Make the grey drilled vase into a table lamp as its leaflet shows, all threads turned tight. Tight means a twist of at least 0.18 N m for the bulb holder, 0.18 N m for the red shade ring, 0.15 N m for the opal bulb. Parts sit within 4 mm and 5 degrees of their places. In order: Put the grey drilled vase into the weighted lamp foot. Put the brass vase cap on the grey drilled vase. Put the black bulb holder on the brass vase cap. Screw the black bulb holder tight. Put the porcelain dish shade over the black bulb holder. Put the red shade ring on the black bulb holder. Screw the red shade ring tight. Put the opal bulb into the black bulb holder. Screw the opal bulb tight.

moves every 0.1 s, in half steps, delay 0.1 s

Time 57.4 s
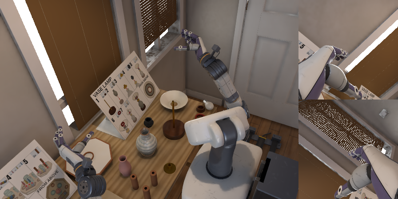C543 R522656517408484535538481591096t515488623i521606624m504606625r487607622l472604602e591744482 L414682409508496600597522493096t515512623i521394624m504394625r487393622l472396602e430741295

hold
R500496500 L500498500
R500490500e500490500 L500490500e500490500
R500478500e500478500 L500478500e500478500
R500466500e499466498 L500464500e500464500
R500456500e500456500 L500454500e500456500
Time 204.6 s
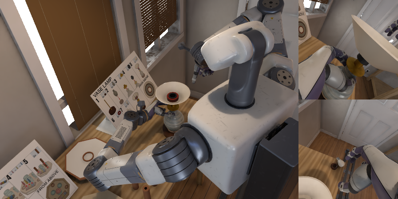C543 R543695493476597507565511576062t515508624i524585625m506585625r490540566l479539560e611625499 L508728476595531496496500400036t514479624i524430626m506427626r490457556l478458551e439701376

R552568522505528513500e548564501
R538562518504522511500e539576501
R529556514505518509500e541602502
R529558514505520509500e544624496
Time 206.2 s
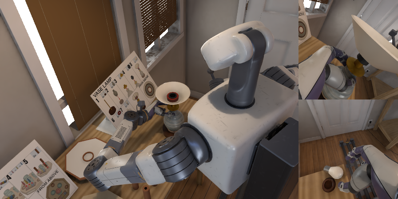C543 R566746507466586538592521533062t515508624i524585625m506585625r490540566l479539560e639691476 L508728476595531496496500400036t514479624i524430626m506427626r490457556l478458551e439701376

R501532507
R498512504
hold
hold
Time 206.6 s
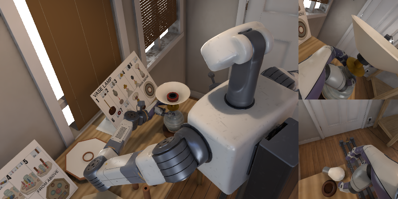C543 R567750508466585540592522532062t515508624i524585625m506585625r490540566l479539560e639694475 L508728476595531496496500400036t514479624i524430626m506427626r490457556l478458551e439701376

hold
R496504503
R494510504e494516490
R489518508498500499500e489530481
R489526510e487538476
R487532514e483542474
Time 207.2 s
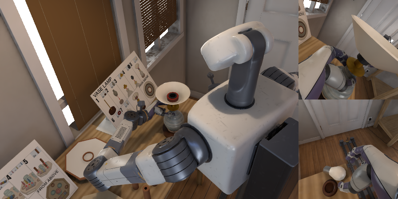C543 R565752509466586539592522532062t515508624i524585625m506585625r490540566l479539560e638699472 L508728476595531496496500400036t514479624i524430626m506427626r490457556l478458551e439701376

R487534514e481542474
R487532514e482536476
R488528512e483530481
R491522509e487524485
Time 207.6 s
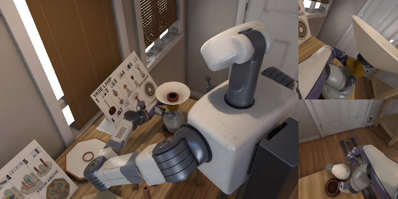C543 R563758511466586539592522532062t515508624i524585625m506585625r490540566l479539560e634706468 L508728476595531496496500400036t514479624i524430626m506427626r490457556l478458551e439701376

R495514506e491518487
R498506504e495510491
R499502502
Lt505474493m500514495
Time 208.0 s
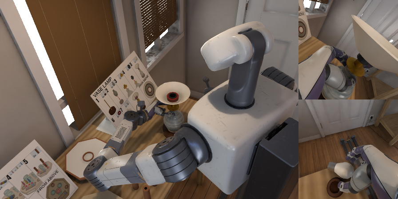C543 R562760512466586539592522532062t515508624i524585625m506585625r490540566l479539560e633708466 L508728476595531496496500400036t514479624i524431626m506427626r490457556l478458551e439701376

hold
hold
Rt500506500i500495500m500495500
hold
Rt500506500i500495500m500495500
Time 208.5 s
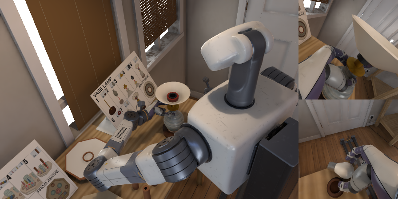C543 R562760512466586539592522532053t515513624i524581625m506581625r490540566l479539560e633708466 L508728476595531496496500400035t515479624i524431626m507427626r490457556l478458551e439701376

Rt500504500i500495500m500495500
Rt500504500i500495500m501495500
Ri500495500m501495500
Rt500504500i500495500m500495500
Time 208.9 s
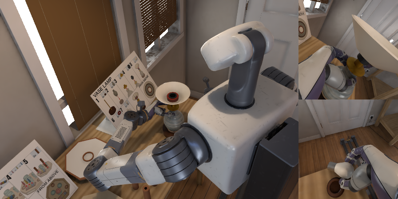C543 R562760512466586539592522532044t515517624i524576625m507576625r490540566l479539560e633708466 L508728476595531496496500400035t515479624i524431626m507427626r490457556l478458551e439701376

Ri500495500m500495500
Rt500504500i500495500m500495500
Rt500499500i499500500m500495500
Rt500505499i499498499m500499499
Rt501514498i499494499m500496498r500500497l500501498
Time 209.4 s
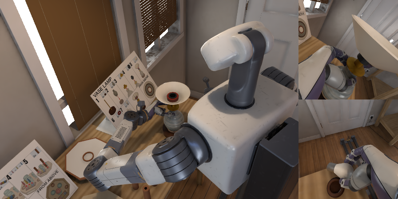C543 R562760512466586539592522532040t515517624i524573626m506570626r490540566l479539560e633708466 L508728476595531496496500400035t515479624i524431626m507427626r490457556l478458551e439701376

Rt501521496i499491498m500494497l501500497
Rt501518497m499493498r500500497l501500497
R500498500t501519496i499489498m499491498r500500497l501500497
R500492500r500500497e499506493
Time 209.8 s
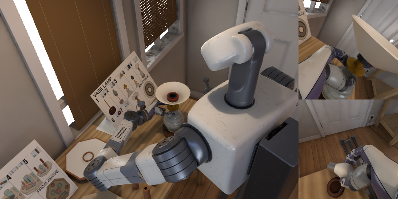C543 R562760512466586539592522532036t515520624i524572625m506571625r490540563l479539556e633708466 L508728476595531496496500400035t515479624i524431626m507427626r490457556l478458551e439701376

R500482500t502519496m500491497r500500497l500500498e499510488
R498470499498498499500t502520496m500491497r500500497l500500498e499510488
R496454498496494498500l500500498e501498503
R493440497495490497500t502521495i499489497m500491497r500501497l500501498e501486516
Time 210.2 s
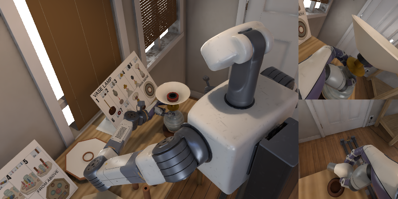C543 R562755512466586538592522533036t515520624i524572625m506570625r491540559l479539553e633709464 L508728476595531496496500400035t515479624i524431626m507427626r490457556l478458551e439701376

R488426497491484496500e500478529
R485416495486476491500t502522495l500501499e494472537
R481408493484470488500r499501499l500501499e490462549
R477404492482466487500e485452559
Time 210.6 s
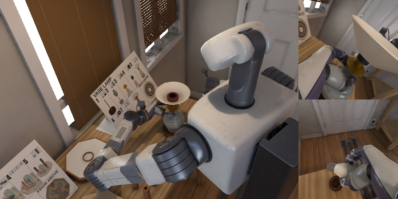C543 R559740510466590526588520544036t515520624i524571625m506570625r490541557l479541552e632704471 L508728476595531496496500400035t515479624i524431626m507427626r490457556l478458551e439701376

R474402490480464486500e485418584
R474406490481462484500r500502499l500501499e486386595
R476406491484464483500e484366594
R478410490484464483500e480372575
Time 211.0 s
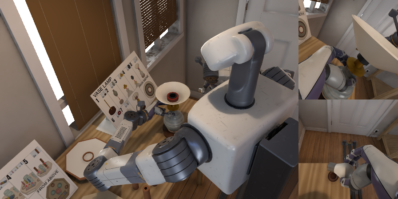C543 R555725508470595510578518559036t515520624i524571625m506570625r490542556l478542551e630686487 L508728476595531496496500400035t515480624i524431626m507427626r490457556l478458551e439701376

R478410490484466482500e473376562
R476408491484466482500e469380552
R474410490486466482500e467382542
R474408490487464481500e460386532
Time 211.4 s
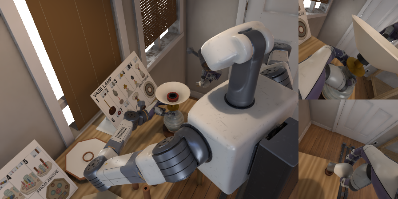C543 R550706505482598494564516575036t515520624i524571625m506570625r490543556l478542551e624663497 L508728476595531496496500400035t515480624i524431626m507427626r490457556l478458551e439701376

R473404487488462479500e459384525 Le499500497
R471400486489462477500e452382517
R471402486491464476500e454382509
R471402486493462477500e453386500 Lt506474493m498514495
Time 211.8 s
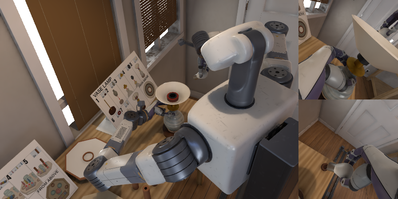C543 R547690503497599485548514586036t515520624i524571625m506570625r490543556l478542551e616642501 L508728476595531496496500400035t515480624i524431626m507427626r490457556l478458551e439701376

R471402486493462477500e453390491
R470402484494462475500e454394485
R470404484496462476500e453398478
R469410481499462475500e453404473
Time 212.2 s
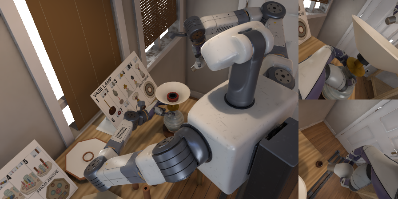C543 R542672500517597483528512595036t515520624i524571625m506570625r490543556l478542551e607622499 L508728476595531496496500400036t515480624i524431626m506427626r490457556l478458551e439701376

R467418480500462476500e455412470
R466432478502462477500e451416464
R463446476502462477500e453418460
R462462473505462476500e449420454
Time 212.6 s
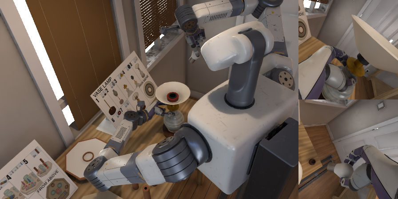C543 R537657496535593490505509599036t515520624i524571625m506570625r490543556l478542551e599605492 L508728476595531496496500400036t515480624i524431626m506427626r490457556l478458551e439701376

R459474470505462476500e447424448
R457488469507462477500e444430445
R455502468508462477500e441436443
R453518464510462478500e433442440
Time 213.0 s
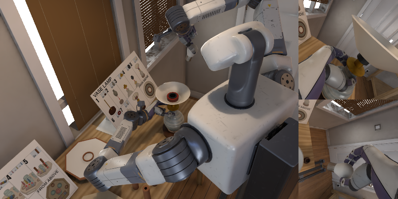C543 R530653491551586504482507598036t515520624i524571625m506570625r490543556l478542551e588592482 L508728476595531496496500400036t515480624i524431626m506427626r490457556l478458551e439701376

R452530462512462479500e427460448
R451546459512462479500e420482464
R449558458512462479500e412504481
R447572457513464482500e404524492
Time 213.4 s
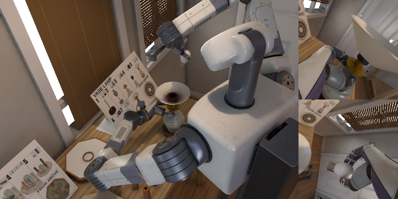C543 R520660484560576526456503590036t515520624i524571625m506570625r490543556l478542551e573587474 L508728476595531496496500400036t515480624i524431626m506427626r490457556l478458551e439701376

R447576457515464483500
R453576460514466484500
R459574465513470486500
R469570472511476492500
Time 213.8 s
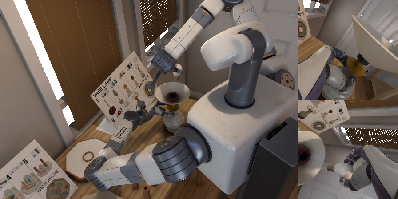C543 R510674477560566546438501579036t515520624i524571625m506570625r490543556l478542551e555593472 L508728476595531496496500400036t515480624i524431626m506427626r490457556l478458551e439701376

R476564480507482494500
R487552490504490497500
R494544495503496499500e471532506
R498530499e483532516
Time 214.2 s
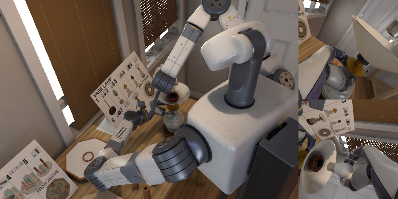C543 R507683475558562553432501573036t515520624i524571625m506570625r490543556l478542551e546599470 L508728476595531496496500400036t515480624i524431626m506427626r490457556l478458551e439701376

R500518500e492528521
R500508500e498516514
hold
Lt505474493
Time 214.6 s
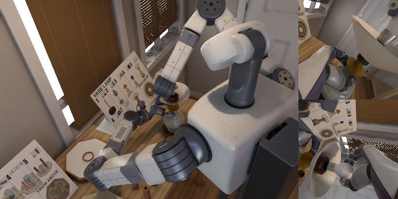C543 R507687475557562553432500573036t515520624i524571625m506570625r490543556l478542551e545603473 L508728476595531496496500400036t515480624i524431626m506427626r490457556l478458551e439701376

Rt503522495i498489498
hold
R501500503498500499500
R501504503
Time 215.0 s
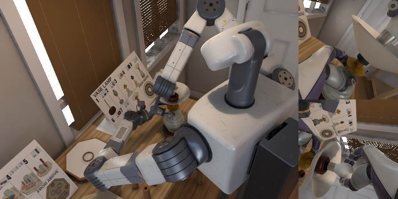C543 R507687475557562553432500573036t516520624i523572625m506570625r490543556l478542551e545603473 L508728476595531496496500400036t515480624i524431626m506427626r490457556l478458551e439701376

R501508503496500498500
R499512502496500498500
R499514502496500500500
R500514500
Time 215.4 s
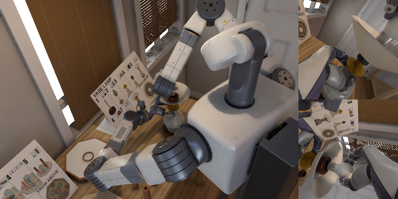C543 R507688475558563552432502573036t516520624i523572625m506570625r490543556l478542551e545604474 L508728476595531496496500400036t515480624i524431626m506427626r490457556l478458551e439701376

R500512500
R500510500
R500510500
R500510500
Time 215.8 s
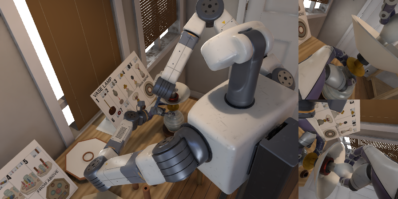C543 R507691475558564551432503573036t516520624i523572625m506570625r490543556l478542551e544605475 L508728476595531496496500400036t515480624i524431626m506427626r490457556l478458551e439701376

R500510500
R500508500t501522494i499488497
hold
hold
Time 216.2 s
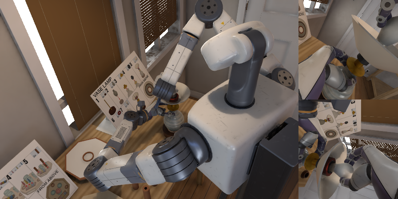C543 R507692475557563552432502573038t515518624i524573625m506571625r490543556l478542551e543606475 L508728476595531496496500400036t515480624i524431626m506427626r490457556l478458551e439701376

Rt501511498i499494499m500495499
Rt501500500i500501500m500499500
Rt500498500i500502500m500502500
Rt500496500i500504500m500504500
R500502500t500493500i500508500m500509500r500499502l500499501
Rm500508500r500497503l501497503
Rt500498500i500504500r500498506l500499504
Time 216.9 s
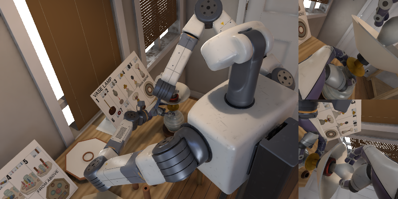C543 R507692475557564552432502573053t515512624i524580625m506580625r490541558l478540553e543606475 L508728476595531496496500400036t515480624i524431626m506427626r490457556l478458551e439701376

Rr500499504l500499503
R501500498497492501500l501499506
R504500497496476505500r500500502
R506498496493462506500r500500502
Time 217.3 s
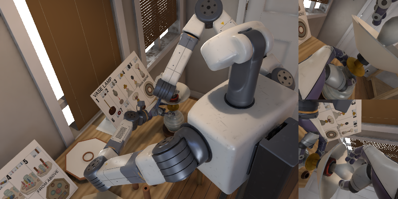C543 R507692475552565555425503567053t515513624i524580625m506581625r490540563l479539559e545606476 L508728476595531496496500400036t515480624i524431626m506427626r490457556l478458551e439701376

R509498495492456507500r500500502e555496537
R508498497490456506500r500500502e566520558
R507500499489456506500r500500502e575534566
R506498501489456506500r500500502
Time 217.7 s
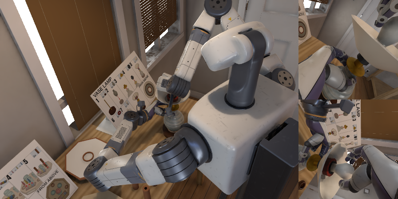C543 R508692475534570563411503546053t515513624i524580625m506581625r490540565l479539559e556607485 L508728476595531496496500400036t515480624i524431626m506427626r490457556l478458551e439701376

R507498499489456506500
R507498499489456504500
R509498500489456504500
R508498502489456504500
